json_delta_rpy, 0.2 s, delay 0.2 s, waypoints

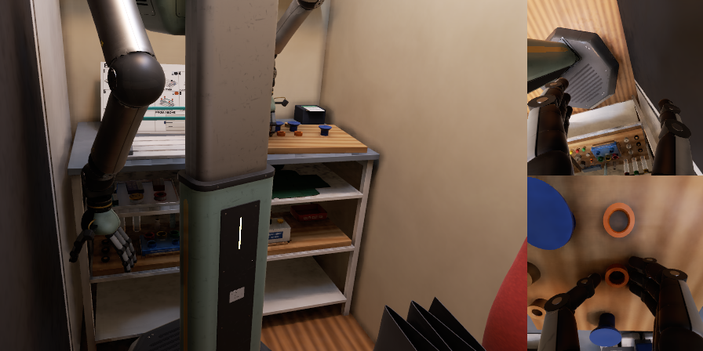R 399 -536 844, 0 -1 -100, -94 34 0, 41, tips 0 -30 144, 23 28 146, 0 29 146, -23 28 146. L 75 251 671, 0 2 -100, 66 75 2, 126, tips 0 76 145, 23 -74 147, 0 -74 147, -23 -74 147. Base. Camera -929 575 1301, 71 -61 -35, -63 -78 6

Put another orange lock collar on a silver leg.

{"right": {"position": {"x": 0.2, "y": 0.1, "z": 0.7}, "rotation": {"roll": 0.4, "pitch": 0.0, "yaw": -0.1}, "grip": 0.12, "thumb": {"thumb_x": 0.0, "thumb_y": 7.2, "thumb_z": 0.2}, "index": {"index_x": 0.0, "index_y": -4.5, "index_z": 0.0}, "middle": {"middle_x": 0.0, "middle_y": -5.9, "middle_z": 0.4}, "ring": {"ring_x": 0.0, "ring_y": -6.5, "ring_z": -0.9}}, "left": {"position": {"x": -0.1, "y": 0.2, "z": -0.1}, "rotation": {"roll": -0.1, "pitch": 0.0, "yaw": -0.1}}, "base": {"forward": 0.1, "left": 0.1, "turn_left": 0.1}}
